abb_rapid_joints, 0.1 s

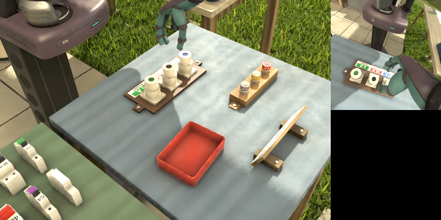R joints -63 72 -89 87 53 112 168, 449 99 130, 14 -29 -95, -97 17 -20, 47, tips 15 16 124, 24 78 125, 6 78 125, -10 40 66, -22 39 60. Torso joints 683. Camera 937 -513 659, -46 54 -71, 79 62 -5
MoveAbsJ [-62.9,72.3,-89.2,87.4,52.5,111.7,168.0], vmax, fine, tool0;
g_MoveTo 47.2;
Set_thumb [15.2,15.9,124.3];
Set_index [23.6,78.4,125.4];
Set_middle [5.9,77.9,125.2];
Set_ring [-10.1,40.3,66.0];
Set_little [-21.5,39.0,59.7];
Set_torso [682.7];

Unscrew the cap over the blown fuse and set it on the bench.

MoveAbsJ [-56.4,69.9,-82.6,87.8,54.7,111.0,166.2], vmax, fine, tool0;
g_MoveTo 46.5;
Set_thumb [15.1,16.1,124.3];
Set_index [23.6,78.1,125.4];
Set_middle [5.9,78.5,125.3];
Set_ring [-10.2,40.2,66.3];
Set_little [-21.2,39.0,59.8];
